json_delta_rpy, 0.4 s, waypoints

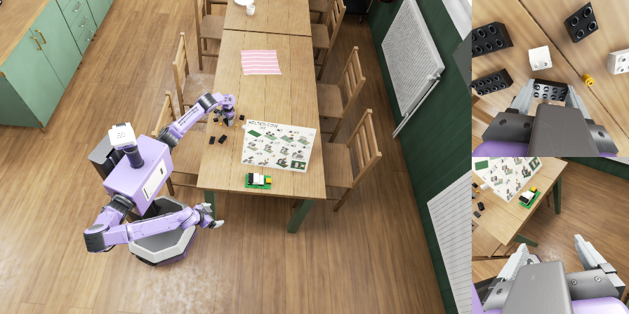R 505 -70 1091, 31 57 -76, 88 -48 0, 94. L 220 715 768, 0 0 -100, 84 -54 0, 62. Base. Camera 772 -557 2431, -19 51 -84, 91 40 4

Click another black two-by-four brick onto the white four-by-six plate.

{"right": {"position": {"x": 0.2, "y": -0.2, "z": 0.1}}, "left": {"position": {"x": 7.2, "y": -13.0, "z": 33.5}, "rotation": {"roll": 0.0, "pitch": 0.0, "yaw": -1.0}, "grip": 0.56}, "base": {"forward": 0.1, "left": 0.0, "turn_left": 0.0}}
